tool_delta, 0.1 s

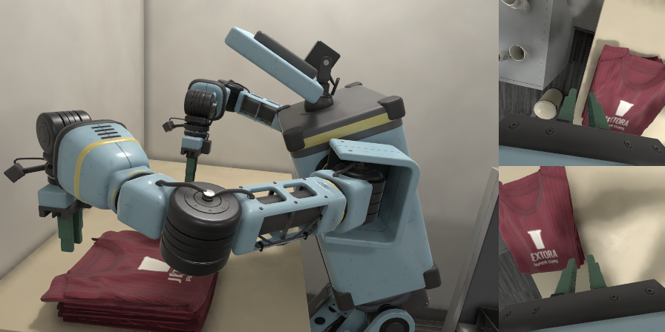R -135 369 975, -7 99 -12, 7 12 99, 20. L -298 373 609, -2 100 0, 5 0 100, 20. Base. Camera 617, 3 31 95, 100 -9 0

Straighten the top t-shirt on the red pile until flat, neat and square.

R531490512498501500500 L507516515500501500500
